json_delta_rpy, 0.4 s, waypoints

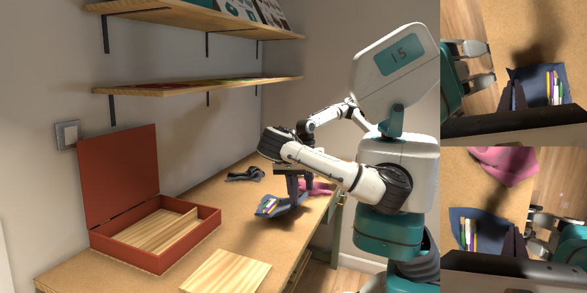R 347 -170 95, -14 3 -99, -99 -1 14, 2. L 363 -18 82, -15 -4 -99, 99 1 -16, 7. Base. Camera 30 1109 596, 49 -83 -25, -86 -51 -1

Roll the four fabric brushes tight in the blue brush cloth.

{"right": {"position": {"x": -24.2, "y": -1.0, "z": -24.5}, "rotation": {"roll": 0.3, "pitch": 2.4, "yaw": 0.0}, "grip": 0.00}, "left": {"position": {"x": -20.8, "y": -0.7, "z": -20.0}, "rotation": {"roll": 0.0, "pitch": 1.7, "yaw": 0.0}}}
